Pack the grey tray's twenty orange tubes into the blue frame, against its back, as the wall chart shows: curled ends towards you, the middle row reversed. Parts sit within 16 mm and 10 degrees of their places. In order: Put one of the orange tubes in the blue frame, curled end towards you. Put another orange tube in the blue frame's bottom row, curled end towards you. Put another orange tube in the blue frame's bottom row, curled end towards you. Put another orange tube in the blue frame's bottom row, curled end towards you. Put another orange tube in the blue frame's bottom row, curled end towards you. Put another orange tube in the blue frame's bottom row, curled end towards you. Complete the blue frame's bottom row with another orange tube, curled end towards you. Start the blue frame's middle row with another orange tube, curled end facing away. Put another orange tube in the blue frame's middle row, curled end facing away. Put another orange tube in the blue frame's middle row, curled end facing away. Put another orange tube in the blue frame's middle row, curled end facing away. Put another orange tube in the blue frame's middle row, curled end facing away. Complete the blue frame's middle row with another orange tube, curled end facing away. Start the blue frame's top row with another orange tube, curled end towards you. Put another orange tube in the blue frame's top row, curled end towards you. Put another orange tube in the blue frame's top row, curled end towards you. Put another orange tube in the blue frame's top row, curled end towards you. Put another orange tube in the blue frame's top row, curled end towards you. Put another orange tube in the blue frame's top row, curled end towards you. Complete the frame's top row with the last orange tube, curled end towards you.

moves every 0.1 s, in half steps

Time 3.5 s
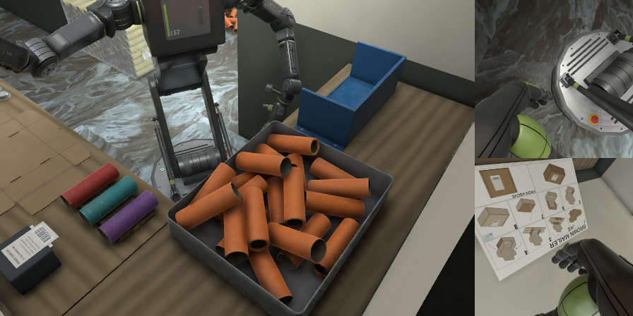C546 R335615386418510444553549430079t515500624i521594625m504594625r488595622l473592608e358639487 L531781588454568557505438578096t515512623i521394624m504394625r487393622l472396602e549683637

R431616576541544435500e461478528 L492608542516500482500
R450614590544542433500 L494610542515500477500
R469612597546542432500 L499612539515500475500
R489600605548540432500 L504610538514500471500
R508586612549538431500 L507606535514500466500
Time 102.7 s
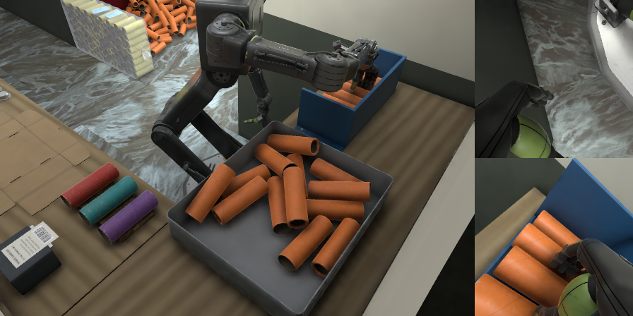C546 R614707547493600494559509580061t516510624i521585626m504586625r488587622l472589609e564640467 L522835636437572529426433507096t515512623i521394624m504394625r487393622l472396602e514711627

Rt499492500
Rt498491500
Rt498491500
Rt498491500
Rt498491500
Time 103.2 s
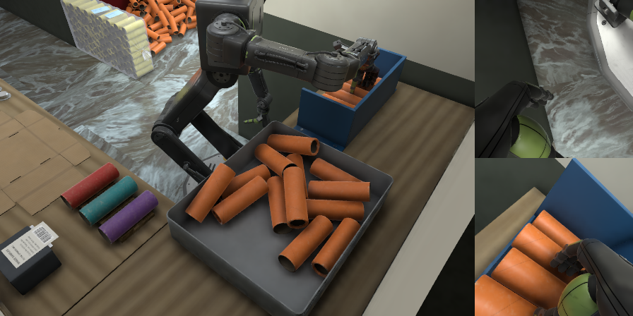C546 R614707547492600494559510580064t516507624i521586626m504586625r488587622l472589609e564640467 L522835636437572529426433507096t515512623i521394624m504394625r487393622l472396602e514711627

hold
Rt498494500
hold
R494502492t498496500
R494482492
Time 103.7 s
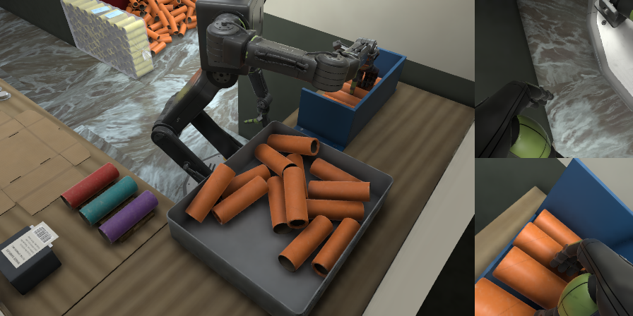C546 R613707546492599493559510580066t514505625i521586626m504586625r488587622l472589609e564640467 L522835636437572529426433507096t515512623i521394624m504394625r487393622l472396602e514711627

R483464501503490497500t498496499
R460454518505476495500t500502500
R430468534505458495500t501505500e496490491
R408484547505442495500t502505500e499502498
R398496552505434495500t501504500e502516507
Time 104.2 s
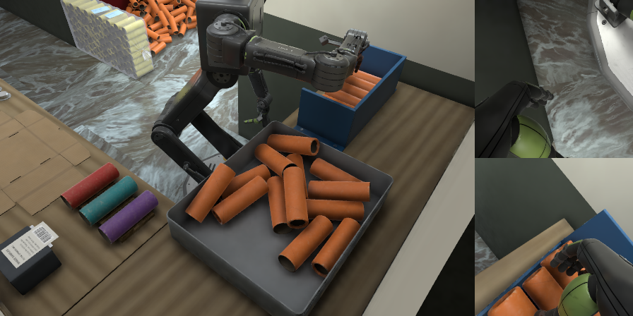C546 R597700554498600496527505596065t515506624i521586626m504586625r488587622l472589609e562638464 L522835636437572529426433507096t515512623i521394624m504394625r487393622l472396602e514711627

R396504554507434498500e504526514
R413528544507446498500e506538522
R444558530504464499500e503548519
R468574516504478501500e500550516
R484572504e496548513
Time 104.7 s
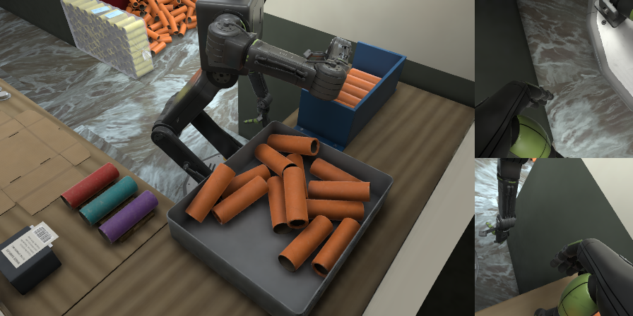C546 R580713564500600500489500599064t515507625i521586626m504586625r488587622l472589609e563648469 L522835636437572529426433507096t515512623i521394624m504394625r487393622l472396602e514711627

R502552494500498500500
R513530485
R520510481
R521500479
R514498485
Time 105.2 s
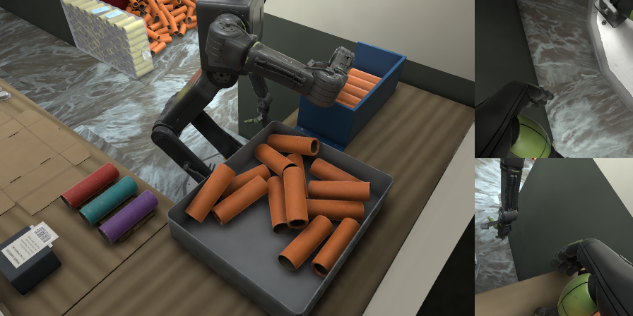C546 R584718560500600500489500599061t517510625i521586626m504586625r488587622l472589609e562654469 L522835636437572529426433507096t515512623i521394624m504394625r487393622l472396602e514711627

hold
Rt497496500
Rt496495500
Rt496494500
R498486501t495493499
R491462510
R501444534t497496499
